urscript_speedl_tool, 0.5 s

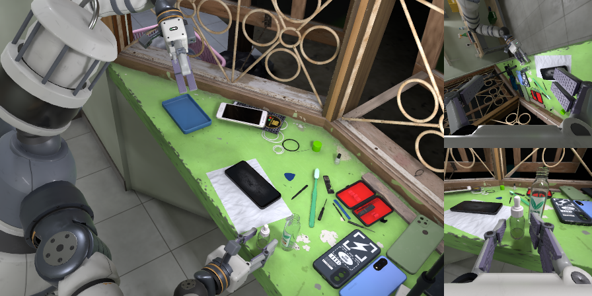R 131 842 527, 67 23 71, 73 0 -69, 46. L -51 589 789, 29 57 -77, -1 81 59, 120. Camera 879, 4 71 70, 100 -5 0

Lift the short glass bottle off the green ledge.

speedl(in_tool([-0.010, -0.003, 0.014, 0.00, 0.03, 0.01]), a=5) # right
rq_move(242) # right
speedl(in_tool([-0.018, 0.009, 0.036, -0.16, 0.06, 0.54]), a=5) # left
rq_move(0) # left
